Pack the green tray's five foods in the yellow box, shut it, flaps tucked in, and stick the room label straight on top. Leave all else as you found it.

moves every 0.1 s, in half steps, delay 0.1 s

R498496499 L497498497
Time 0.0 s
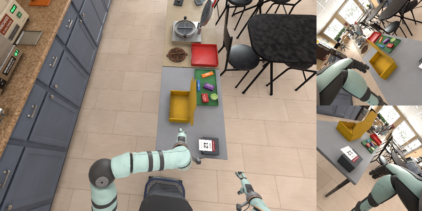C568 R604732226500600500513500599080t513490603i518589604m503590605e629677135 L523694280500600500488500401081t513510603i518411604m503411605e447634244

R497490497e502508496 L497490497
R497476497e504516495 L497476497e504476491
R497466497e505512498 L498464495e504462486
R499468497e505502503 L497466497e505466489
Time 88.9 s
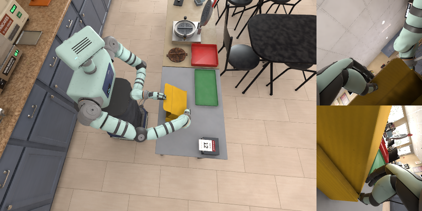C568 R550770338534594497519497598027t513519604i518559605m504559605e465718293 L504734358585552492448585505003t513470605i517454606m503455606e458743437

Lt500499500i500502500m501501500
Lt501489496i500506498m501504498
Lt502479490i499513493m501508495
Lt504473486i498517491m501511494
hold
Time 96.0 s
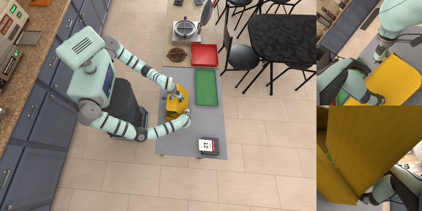C568 R550770338534594497519496598026t512520605i518559606m504558605e465718293 L524735356481598504403481514060t513497605i518424605m504424605e473724412

L489530504494500464500e504514568
L492534503493500459500e498516567
L499536502495500469500
L504536500498502481500
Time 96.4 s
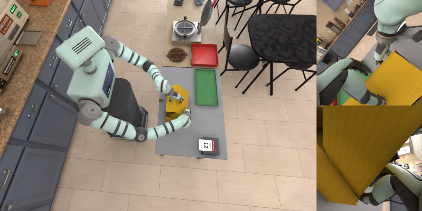C568 R550770338534594497519497598026t512520605i518558605m504558605e465717293 L524742357502600500401502513063t513499604i518424605m504424605e474726425

Ri500501501 L509536500t500497500
L506538501498500495500t499496500
L497536503497498488500t500494501
L486534502497500479500
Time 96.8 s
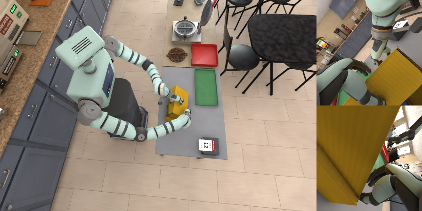C568 R550770338534594497519497598026t512520605i518559606m504558605e465717293 L526751356511599499402511514064t513501604i518424605m504424605e473729428

L483528503497500474500t500493501
Ri500499500 L483520503495500478500
L490510502497500488500t500493500
hold
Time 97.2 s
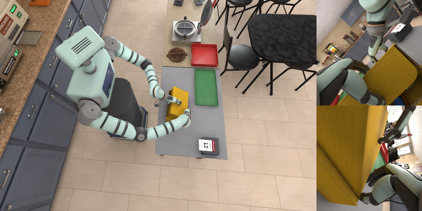C568 R550770338534594497519497598026t512520605i518559606m504558605e465717293 L523757357527596496405527513063t513499605i518424605m504423605e469733433

hold
Ri500500499
L497500501500500496500t500494501i499501500m499501500
L492510503498500486500m499502500
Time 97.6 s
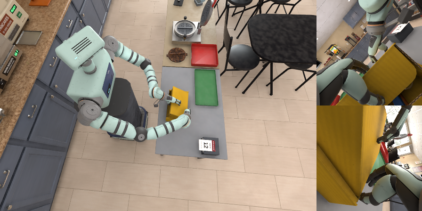C568 R550770338534594497519497598026t512520605i517558605m504558605e465717293 L523758357529596496405529513062t513498604i518423605m504423605e468734433

L485518504497500479500e491508515
L478518505499500488500m500502500e490508511
L476512504501500507500i500502501
L484506501505500533500t499496500
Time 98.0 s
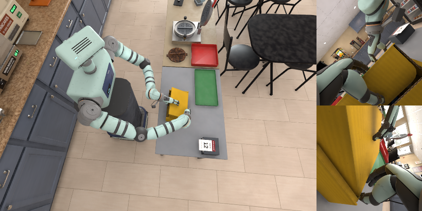C568 R550770338534594497519497598026t512520605i517558605m504558605e465717293 L520761357537593495408537513063t513496605i517421605m503421605e466736436

L493502501507500552500t500494500i500507501m500503500
Ri500500501 L497504501507500556500e516486466
L497508501507500552500i500506500
L496516500506500540500t500494500i500506500m500505500
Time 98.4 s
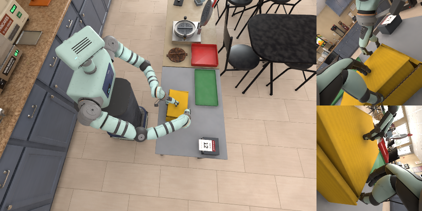C568 R550770338534594497519497598026t512520605i517559605m504558605e465717293 L518763358502600500401502514059t513493605i517424606m503421605e467735431

L496522500502500525500t500494500i500506500e514486489
L497514501501500512500t500507499i501497499m501502500e513486501
Li501495500
L497504503t500508500i500493500
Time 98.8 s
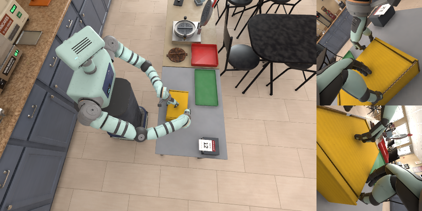C568 R550770338534594497519497598026t512520605i517559606m504558605e465717293 L517766358487599502402487514054t513492605i518428605m503423605e470732428

Li500494500
R500492500502502501500 L499498502t500495500i500502500m500504501
R501474494505506503500 L499476506t500495500i500504500m500510501
R500458485510512507500 L500454513500504500500m500505500
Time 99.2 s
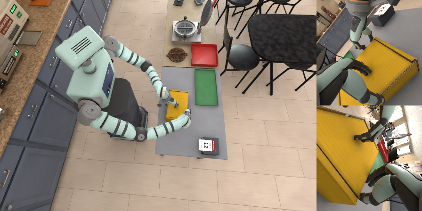C568 R550769338533594497520496598026t512520605i517559606m504558605e465717293 L517765358486599502402486514057t513495605i518427606m504425605e470732428

R495458469520522514500 L501454522500522496500t500496500i500504500m500505500
R487468457530532521500 L501468531499542493500t500496500i500504500m500504500
R481480451538536522500 L500482538500552491500t500496500
R478490448543536518500 L503490541500556491500t500497500i500503500m500501500
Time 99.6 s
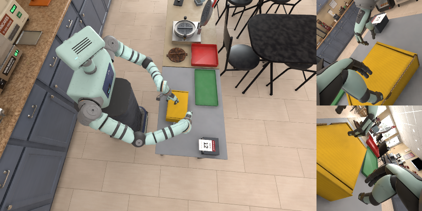C568 R549761330522597509540482590026t512520605i517559606m504559605e463716286 L518757363491599504407490535045t513490605i518432606m504432605e471730434

R474500446544536514500 L506492545499558493500t501487499i500509499m500504499
R469506444548536511500 L504492548499558493500t500497500i500502500m500501500
R467508443548536507500 L502492547498558490500t500502500i500498500m500499500
R463510443547534502500 L502492547498558490500m500498500
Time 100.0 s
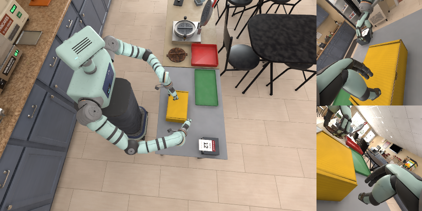C568 R543762319519591537564460565026t512520605i517559606m504559605e452724276 L519756373500600506430496571035t513483604i518438605m504435605e471727450

R461512442548534496500 L504492548500558491500
R459514441547534489500 L506494549500558491500t500501500
R455516440545534483500 L504494548500558491500
R453518439543536478500 L504492548500558491500
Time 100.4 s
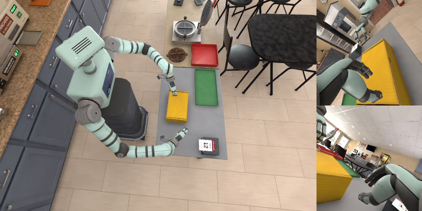C568 R535764307535572559574440529026t512520605i517559606m504559605e434736272 L521755383509600503467500594042t513488605i518434605m504433605e469723462

R451518440537536473500 L504494548500558491500
R453518445531534470500 L505494546500556491500e499492511
R462516458521528474500 L505494537499546493500
R471514471514520480500 L502494525498532495500
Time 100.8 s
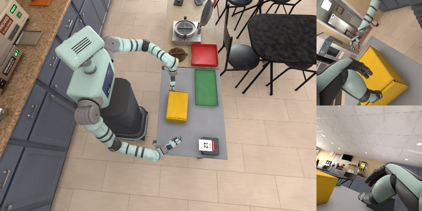C568 R526767294562546563564423494026t512520605i517558606m504559605e418749283 L522754393516599497508502600042t513488605i518434605m504433605e468720467

R484506486 L500496513501518498500
R495502496502504496500
hold
hold
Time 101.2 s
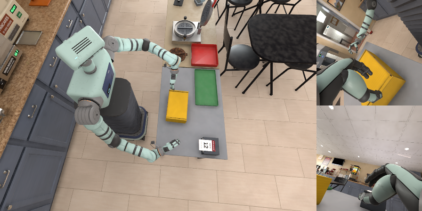C568 R524768291570539560557419486026t512520605i517558606m504559605e415752289 L523754395517598495520502598042t513488605i518434605m504433605e469719468

B501499501
B507493506
B518483514
L503500495500500500500 B528473522
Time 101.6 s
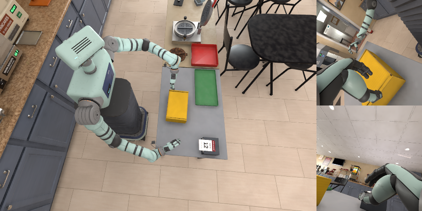C568 R526767292569539561557419487026t512520605i517558606m504559605e417753288 L523753396517598495518502598042t513488605i518434605m504433605e469719467

R507506490 B535466527
B539463530
B537465529
L496496505 B530471524
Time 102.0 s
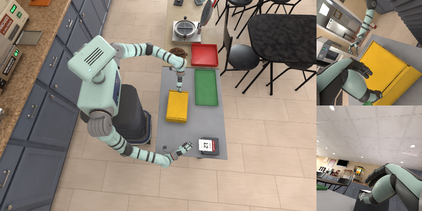C568 R548769285563539567559419492026t512520605i517558606m504559605e437752275 L537754389517599497510502599042t513488605i518434605m504433605e475719457

B520480516
B509491507
hold
hold
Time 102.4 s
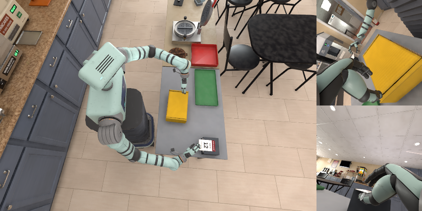C568 R557768284561539569559419494026t512520605i517558606m504559605e449753268 L542754387517598497506502600042t513488605i518434605m504433605e478719452

hold
R503502497
hold
hold
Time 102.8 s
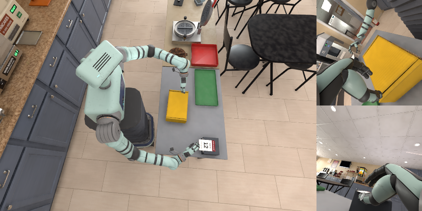C568 R557768285561539569559419494026t512520605i517558606m504559605e450753268 L542754387517598497506502600042t513488605i518434605m504433605e479719452

hold
hold
hold
R511502496t500503500i500496500m500499501
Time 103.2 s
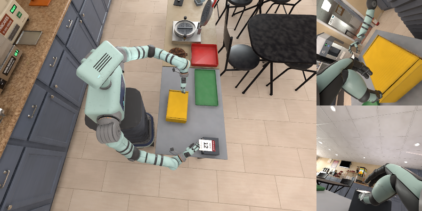C568 R557768284561539569559419494026t512520605i517558606m504559605e449753268 L542754387517598497506502600042t513488605i518434605m504433605e479719452

R524506491t500505500i500493500m500496501
R531508490t500505500
R532506493t500505500i500493500m500494500e549486514
R527502495498500499500t500505500i500493500m500494500e544486514
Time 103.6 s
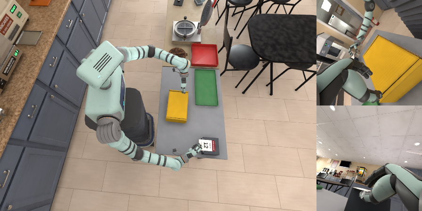C568 R563770283561539569559419494016t512524605i517552606m504555606e455751268 L542754387517598497506502600042t513488605i518434605m504433605e479719452

R521498499t500505500i500493500m500494500
R512498499t500505500i500492499m500494499
Rt500505500m500494499
Rt500502499i500497499m500498499
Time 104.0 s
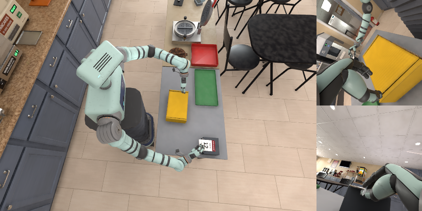C568 R567770282561539569558419495004t513529605i517544606m504549606e462748270 L542754387517598497506502600042t513488605i518434605m504433605e479719452

Rt501504499i500497499m500498499
Rt501508497i500496498m500496498
Rt501510496i499494497
Rm500495498
